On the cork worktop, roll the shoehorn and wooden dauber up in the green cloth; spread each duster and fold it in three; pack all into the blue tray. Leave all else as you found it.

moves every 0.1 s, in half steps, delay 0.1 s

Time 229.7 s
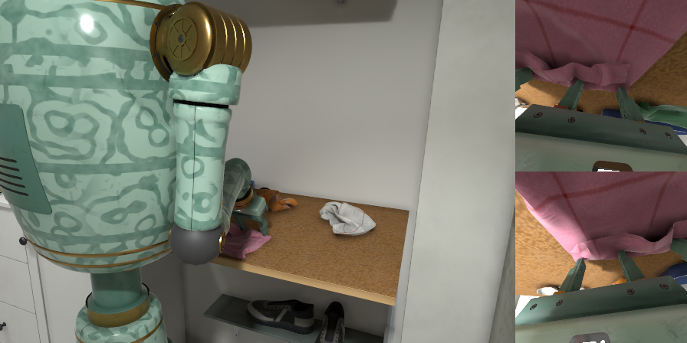C515 R497609494525586545412500548060e473569398 L462609514525586544413500549060e378559507

R486502473 L486500475
R485502471 L483502471
R483500469 L483500469
R483500469 L483500469
R483500469498500500500 L483500469
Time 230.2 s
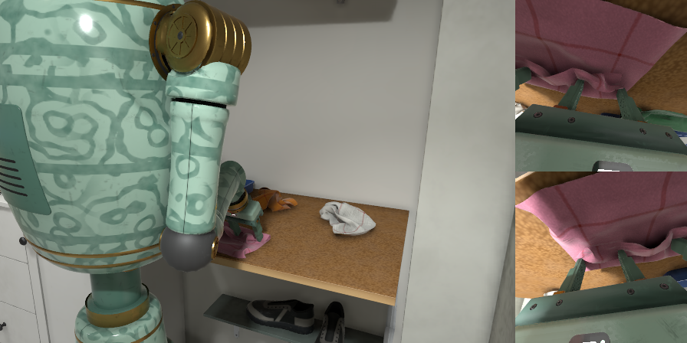C515 R493609487524586544413500549060e470569392 L458609507524587544413500549060e376561504

R483500471 L483500469
R483500469 L483500469498500500500
R483500469498500502500 L483500469496500502500
R486500473496500502500 L484500473
R488498479494500503500 L488498479496500502500
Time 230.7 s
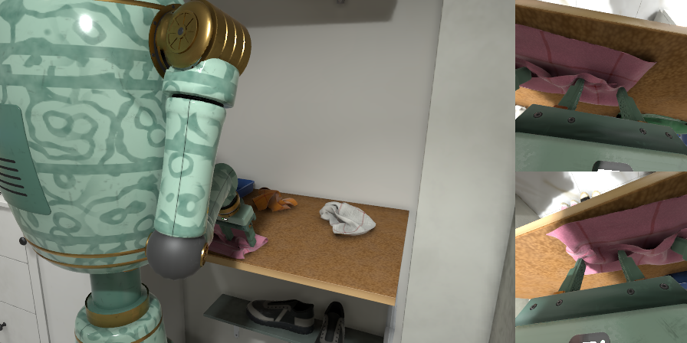C515 R489609479524587543413500549060e467568384 L453609498524587542413500549060e373563499

R488490481487500507500 L490490481489500507500
R490480483479500510500 L490478483479500512500
R493472485473500514500 L491470485473500514500
R493466487471500517500 L493468487471500517500
R493468491471500517500 L495470490471500517500e525510484
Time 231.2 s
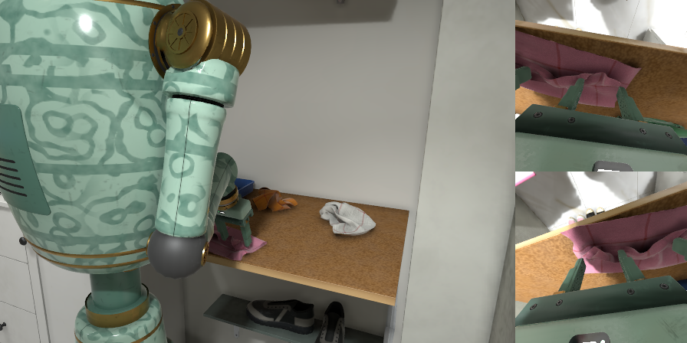C515 R486606473517594530413500549060e468568387 L450605493517594530413500549060e372564495

R494472495473500514500 L495474494475500514500
R496476498475500514500 L498478496477500514500
R498478498477500514500 L497480494477500514500e528500504
R498482498481498512500 L500482496481500510500e522492524
R500486498485500509500 L500486498487500507500e517490529
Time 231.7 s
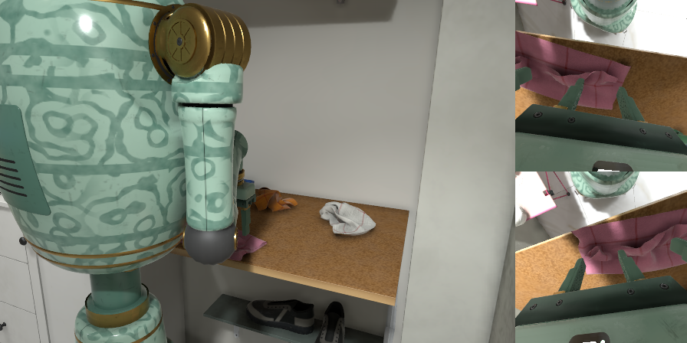C515 R485598472504600507413500549060e481570401 L449598491504600507413500549060e379566493

L498494498492500505500
hold
hold
hold
R504500500500506500493 L498500502500492500493
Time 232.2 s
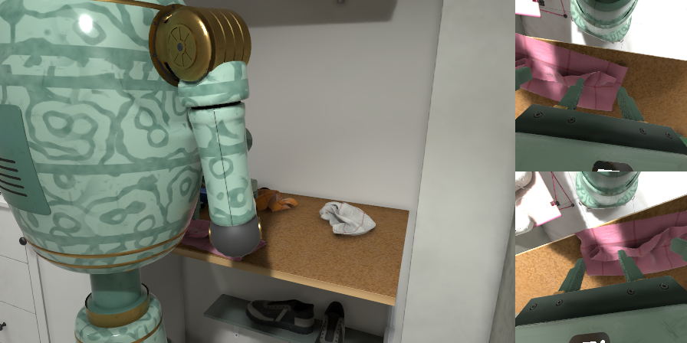C515 R484597471500600500413500549060e489569405 L449596491500600500413500549060e381565497

R506500501500514500500 L494500503500484500500e495492516
R508498501500520500493 L490500503500480500497e491488531
R510500499500522500500 L490500505500476500500e491484535
R512500499500524500500 L490500505498472500500e490484529
R512500501500526500500 L488498505500470500500e488490519
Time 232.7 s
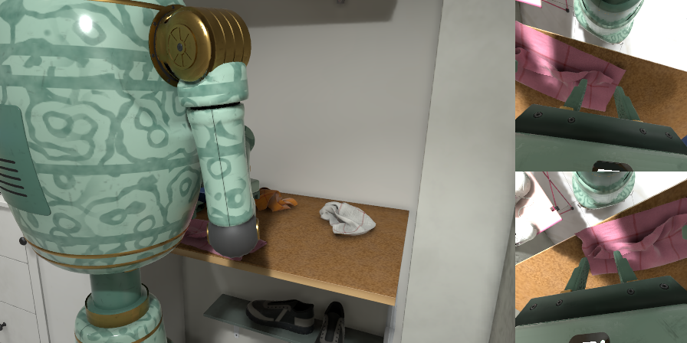C515 R486597472500600500420500560046e488569405 L448597492500600500407500535050e379562502

R510500501500528500500 L488500505500470500500e488496505
R510500501498530500500 L488500505500470500500e490500499
R510500501498530500500 L490500505500468500500e490500497
R508500501500528500500 L492502503500470500500e492500497
R506500499500526500500 L492500503500472500500e494500499
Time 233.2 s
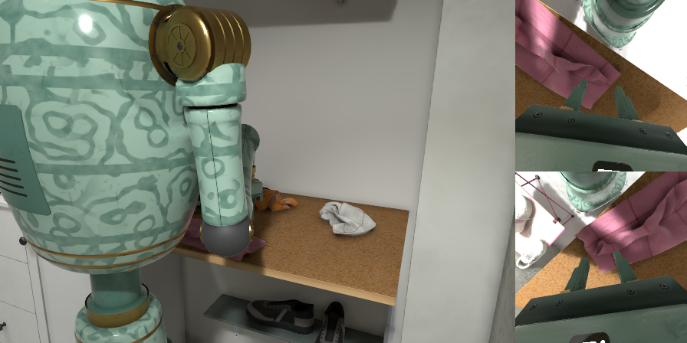C515 R489597472500600500439500579046e485569406 L445597493500600500400500507050e376561504

R504500498500526500500 L494500503500472500500e496502498
R502502500500528500500 L498500502498470500500
R502502500500528500500 L498502500498470500500
R500500500500528500500e480498502 L498502500500468500500
R500500500500530500500e496498500 L498502500500468500500
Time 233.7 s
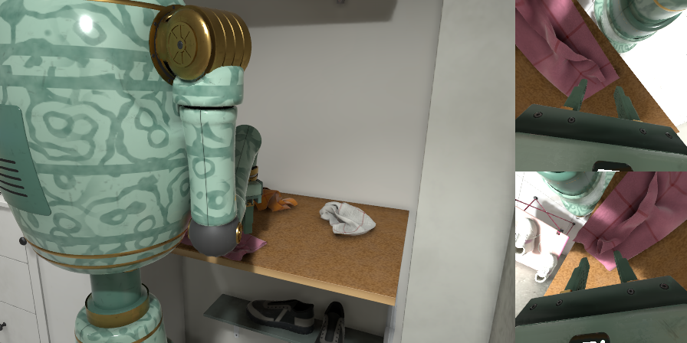C515 R491597472500600500461500592046e479569406 L444597494500600500402500479050e375561503

R502502500500532500500e502500498 L498502500500466500500
R502502500500532500500 L498502500500466502500
R502502500500534500500e494500501 L498500500500464500500
R500502500500534500500e502500498 L498500500500464500500
R500502500500532500500e506500497 L498502500500464500500
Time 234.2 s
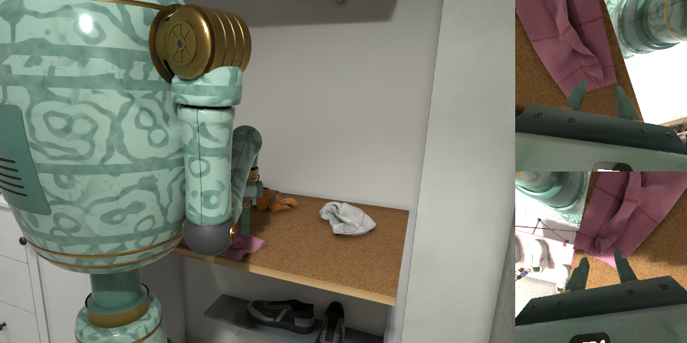C515 R491598472500600500490500600046e478569406 L443598494500600500414500449050e374562501

R500502500500532500500e506500499 L500502500500464500500
R502502500500532500500e506500499 L500502500500464500500
R502502500500530500500 L498502500500466500500
R500502500500528500500e498500500 L498502500500470500500e499506488
R498502500500526500500e506500499 L500502500500472500500
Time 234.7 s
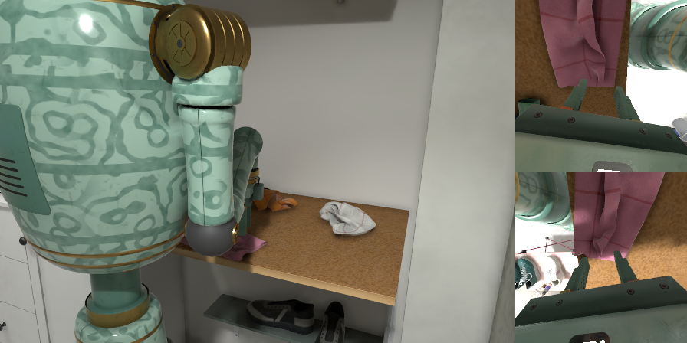C515 R491599472500600500520500598046e478569406 L443598494500600500436500424050e374563499

R502500500500522500500 L500502500500476500500
R502500498500520500500e502500500 L500502500500478500500
R500500498500516500500 L498500500500482500500
R500500500500512500500 L498500500500486500500
hold
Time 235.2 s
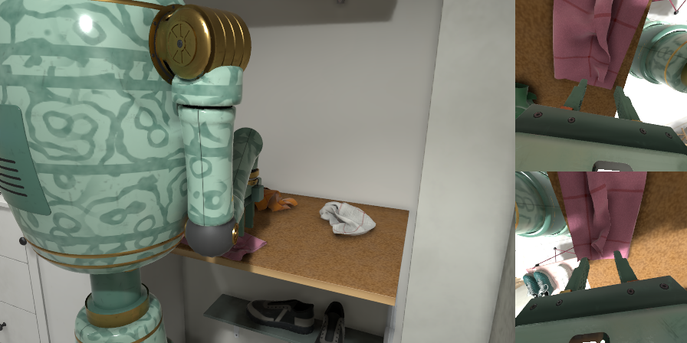C515 R491599472500600500540500592046e478569406 L443599494500600500454500411050e374564497

R500500500500502500500
hold
hold
Re514500499
Re530500495
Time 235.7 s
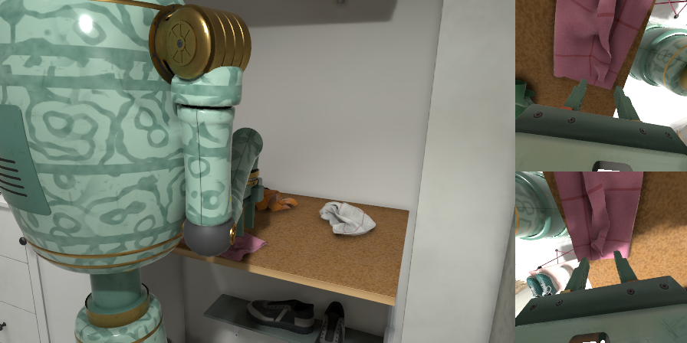C515 R491599472500600500543500590046e477569406 L443599495500600500457500410050e373564497

Re538500495
R500504498 L502506498
R500512500 L502514498
R500520500e480500498 L500522500
R502524500 L500528500
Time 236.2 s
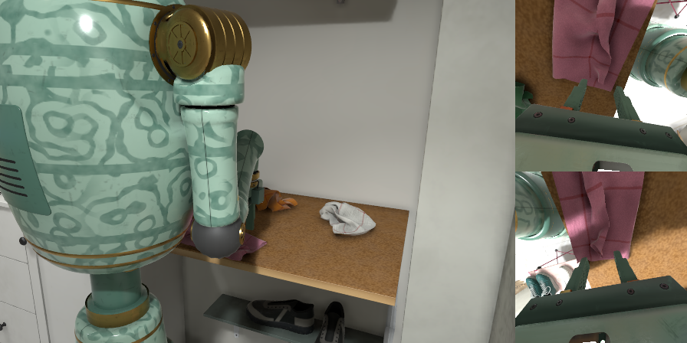C515 R491601472500600500543500590046e481569405 L443601494500600500457500410050e373564496

R504526498 L502530500
R502526498e486500495 L504530500
R502522500e497500494 L502528500
R502518500e504500496 L502522498
R502510498e502500496 L500514498
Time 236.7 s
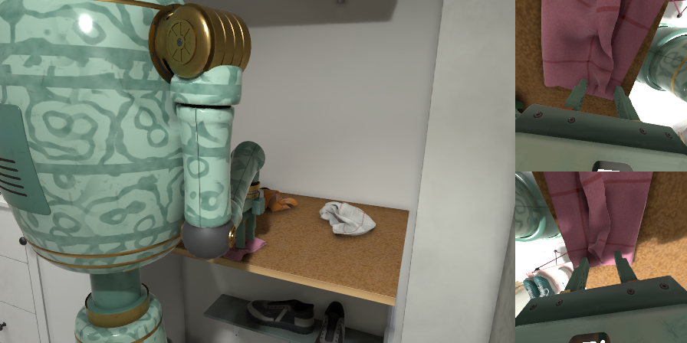C515 R492608472500600500543500590046e477569404 L444609495500600500457500410050e372565494

R500504498e502500498
hold
hold
R500498500500500500494 L500498500500498500494
hold
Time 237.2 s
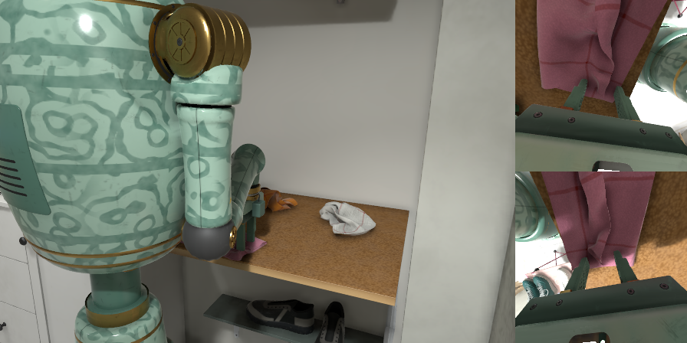C515 R492609472500600500543500590045e478569403 L444610494500600500457500410050e372565494

R500500500500500500494 L500500500500500500494
hold
R500500500500500500494 L500500500500500500494
hold
R500498500500500500494 L500498500500500500494
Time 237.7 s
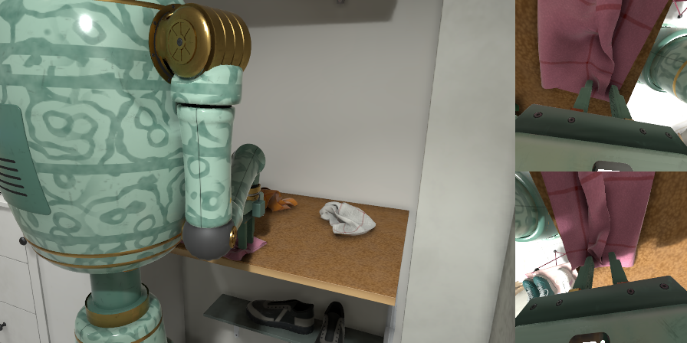C515 R492609472500600500543500590028e478569403 L444610494500600500457500410031e372565494

hold
R500500500500500500494 L500500500500500500494
hold
R500500500500500500495 L500500498500500500494
hold
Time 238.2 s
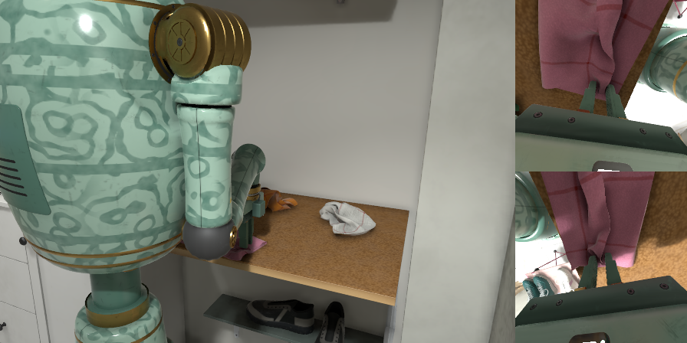C515 R492609472500600500543500590010e478569403 L444610494500600500457500410013e372565494

R500498500500500500497 L500498500500500500496
hold
R500500498500500500497 L500500500500500500497
hold
L500500498500500500497
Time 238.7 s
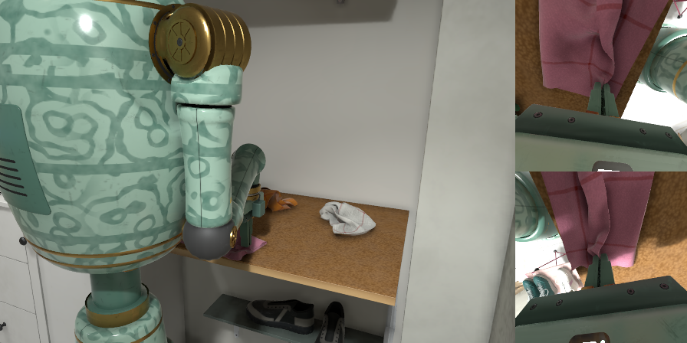C515 R492609472500600500543500590002e478569403 L444610494500600500457500410003e372565494

hold
hold
R500498500500500500504 L500498500500500500504
hold
hold
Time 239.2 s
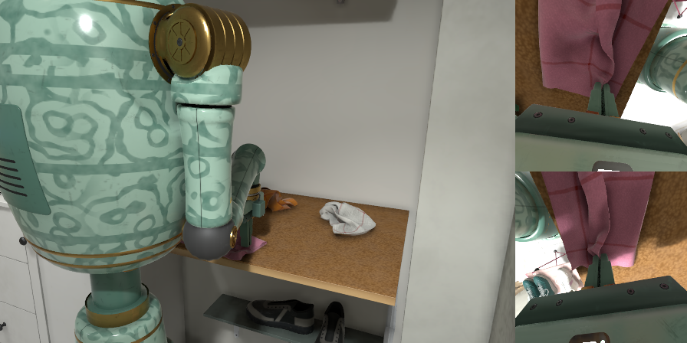C515 R492609472500600500543500590002e478569403 L444610494500600500457500410003e372565494

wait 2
R502486502502502500500 L503484508502502500500
R504470504504502498500 L505468516504502500500
R506458505504502498500 L508458519504502498500
R508454505504504498500 L508452523506504497500
R509450509504504498500 L510448525506504497500
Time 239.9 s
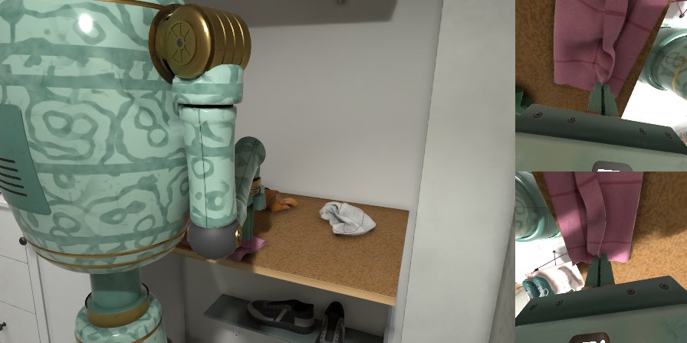C515 R493603473501600502544497590002e481569404 L445604497501600502456502410003e373564496

R509448511506504497500 L513444529506504497500e521486538
R512446517508504499500 L515444533508506497500e520470567
R512446523508506499500e580482523 L515444535508506497500e520454587
R514444527508506497500e597472530 L517440539510506497500e522442590
R517444529510506497500e591466532 L520438542510506497500e523436586
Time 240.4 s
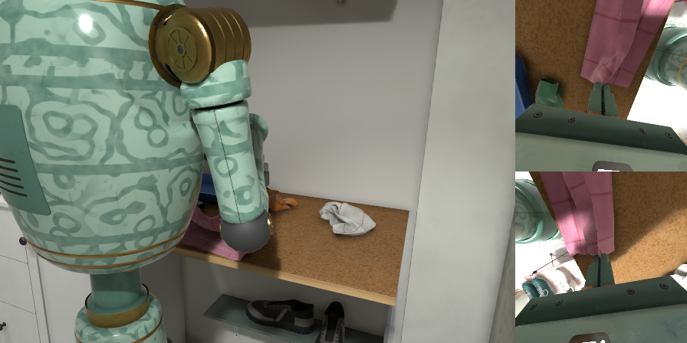C515 R496589477504600508548491587002e497567408 L448590505504600509452509413003e378558510

R517442533512506497500e575464536 L520438542510506497500e523430580
R519440534512506497500e563462537 L520438542510506495500e520430571
R519440533510506495500e555460537 L520440540510506495500e516442551
R517442529510506495500e549458536 L519440538510506495500e515454537
R519442529510504495500e547454536 L521438536509506493500e515448537
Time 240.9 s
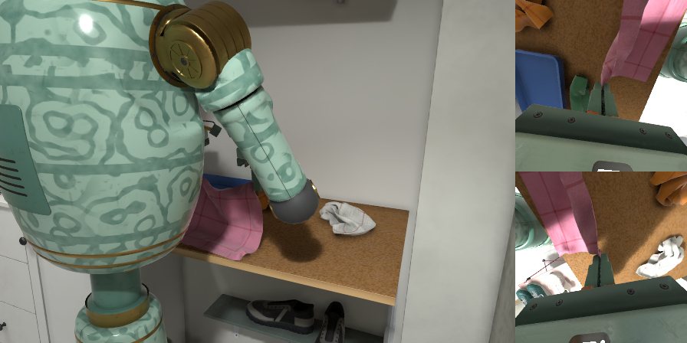C515 R501573486509598518552481583002e517557418 L453573517508598518448519417003e384540530

R521438528510504495500e545450536 L523436536509504493500e515446535
R523436530509504493500e543446536 L523436538509504493500e516452527
R523434530509504493500e539446537 L525436536509506493500e516460521
R523434530507504493500e535446535 L527434534509504491500e517464517
R524436528507504493500e529446532 L527434534509504491500e517466515
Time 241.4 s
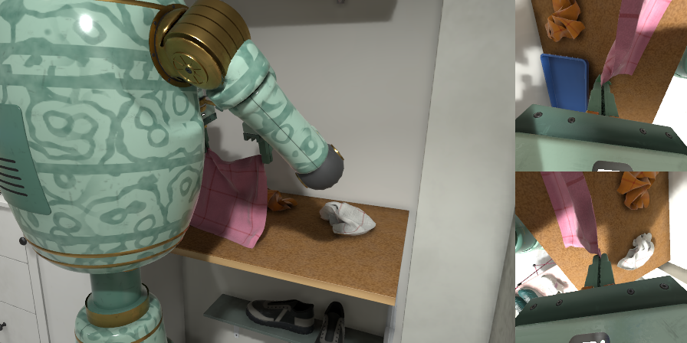C515 R507556494515595525554470579002e529543428 L460556527515596526445529422003e388527538

R524440526509504491500e524450526 L525438532507504493500e517470513
R522440526509504491500e520452524 L525442530507504493500e515464513
R518446523507504493500e516456523 L524448524507504493500e509458515
R516452521508504495500e512462519 L520452522507504493500
R514462517506502495500 L516462519505502494500
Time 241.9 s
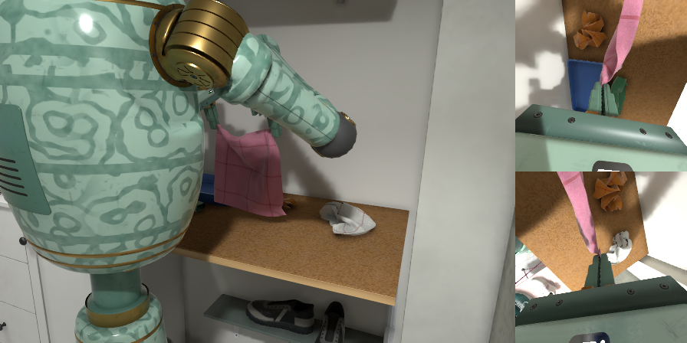C515 R513540501523592531555461574002e536529435 L467540536522592532445538426003e393517542

R511470513504500496500 L511472513504502496500
R506484505 L507484507
L502494502
hold
hold
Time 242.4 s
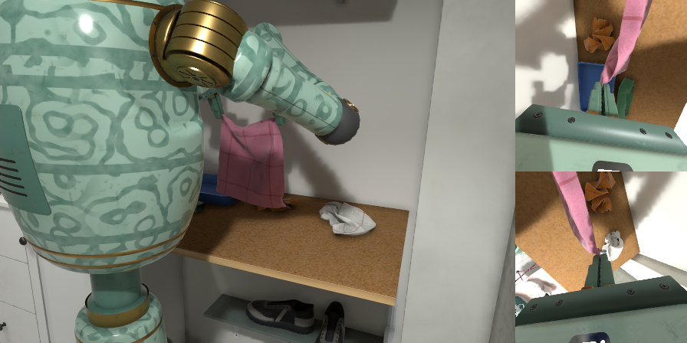C515 R515534504525591534554458573002e537524438 L470534539525591534445542428003e394514543

hold
hold
hold
hold
hold
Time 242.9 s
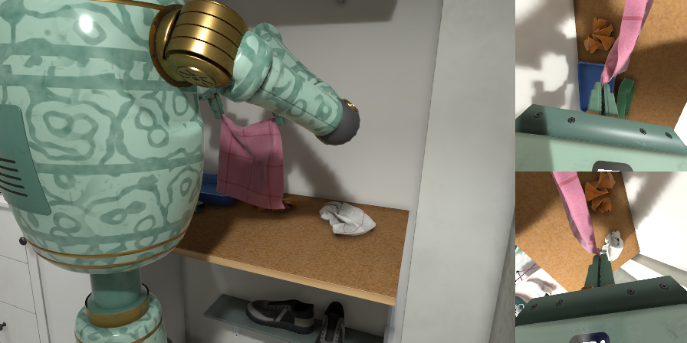C515 R515534504525591534554458573002e537524438 L470534539525591534445542428003e394514543

hold
hold
hold
hold
hold
